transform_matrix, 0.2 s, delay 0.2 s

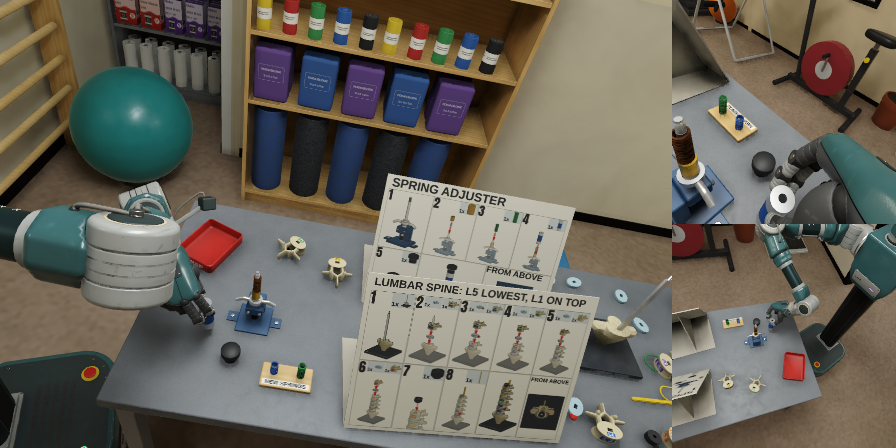R 449 -145 85, 36 2 -93, 4 -100 -1, 17, tips 15 29 124, 24 61 125, 6 62 125, -10 42 56, -22 42 51. Base. Camera 427 -709 846, 31 67 -67, 95 -27 16
matrix: 0.934 0.039 0.356 0.449 0.033 -0.999 0.025 -0.145 0.356 -0.012 -0.934 0.085; gripper: 0.017; thumb: 0.015 0.029 0.124; index: 0.024 0.061 0.125; middle: 0.006 0.062 0.125; ring: -0.010 0.042 0.056; little: -0.022 0.042 0.051
base: 0.000 0.000 0.000

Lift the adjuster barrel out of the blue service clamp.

matrix: 0.953 0.039 0.301 0.449 0.033 -0.999 0.026 -0.147 0.301 -0.015 -0.953 0.069; gripper: 0.003; thumb: 0.017 0.049 0.117; index: 0.022 0.049 0.121; middle: 0.006 0.052 0.121; ring: -0.011 0.042 0.056; little: -0.021 0.042 0.051
